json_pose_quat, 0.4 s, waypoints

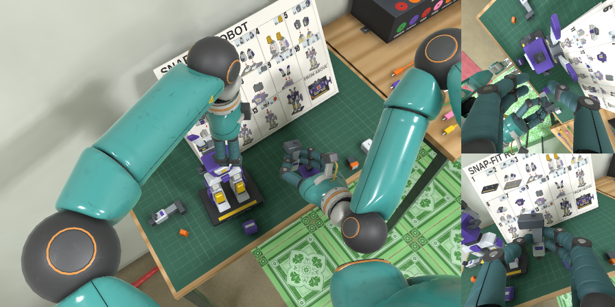R 439 -105 155, 90 -9 -43, -22 -94 -25, 13, tips 0 -15 145, 12 14 146, -12 17 146. L 488 8 255, 0 0 -100, 81 -59 0, 30, tips 0 24 146, 12 -23 147, -12 -23 147. Base. Camera 142 137 898, 46 -16 -88, -52 -84 -12
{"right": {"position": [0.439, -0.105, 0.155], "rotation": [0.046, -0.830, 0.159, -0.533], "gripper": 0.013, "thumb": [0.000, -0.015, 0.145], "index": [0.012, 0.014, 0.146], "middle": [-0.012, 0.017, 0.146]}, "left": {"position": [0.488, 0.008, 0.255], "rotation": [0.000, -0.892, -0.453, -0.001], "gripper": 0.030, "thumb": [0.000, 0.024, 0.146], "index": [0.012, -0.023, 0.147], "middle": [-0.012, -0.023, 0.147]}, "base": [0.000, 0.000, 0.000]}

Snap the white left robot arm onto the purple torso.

{"right": {"position": [0.483, -0.050, 0.177], "rotation": [-0.054, -0.774, 0.056, -0.628], "gripper": 0.000, "thumb": [0.000, -0.006, 0.142], "index": [0.012, 0.007, 0.144], "middle": [-0.012, 0.010, 0.144]}, "left": {"position": [0.488, 0.009, 0.255], "rotation": [-0.001, -0.892, -0.452, 0.000]}}
